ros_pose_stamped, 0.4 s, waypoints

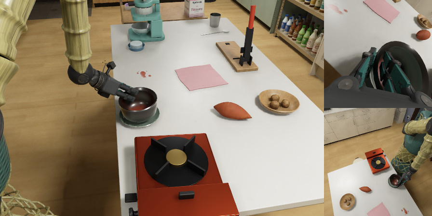R 651 -119 78, 69 -32 -65, -30 -94 15, 21. Camera -11 -744 707, 64 46 -62, 58 -82 0
pose: {position: {x: 0.6505, y: -0.1194, z: 0.0775}, orientation: {x: 0.902, y: -0.110, z: 0.396, w: 0.130}}
gripper: {position: 0.0209}

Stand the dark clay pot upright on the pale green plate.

pose: {position: {x: 0.6497, y: -0.1189, z: 0.0719}, orientation: {x: 0.904, y: -0.108, z: 0.392, w: 0.134}}
gripper: {position: 0.0000}
